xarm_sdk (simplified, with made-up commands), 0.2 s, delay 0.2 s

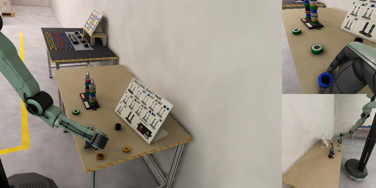R 506 -41 26, -44 29 -85, 55 84 0, 27, tips 19 23 149, 19 87 150, 8 52 89, -13 48 80. Base. Camera 499 -971 947, 25 82 -51, 97 -22 13
arm.set_servo_cartesian([505.6, -41.4, 26.2, -179.9, -31.9, 146.7])
arm.set_gripper_position(200)
arm.move_thumb(19.3, 23.4, 148.9)
arm.move_index(19.5, 86.8, 150.2)
arm.move_middle(8.3, 52.4, 89.2)
arm.move_ring(-13.5, 48.4, 79.8)
base.move(0.0, 0.0, 0.0)

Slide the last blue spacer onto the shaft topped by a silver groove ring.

arm.set_servo_cartesian([502.2, -39.1, 19.3, -179.9, -31.7, 146.7])
arm.set_gripper_position(138)
arm.move_thumb(19.6, 26.9, 148.9)
arm.move_index(20.2, 80.7, 150.3)
arm.move_middle(8.3, 52.5, 88.9)
base.move(0.2, 0.0, 0.0)
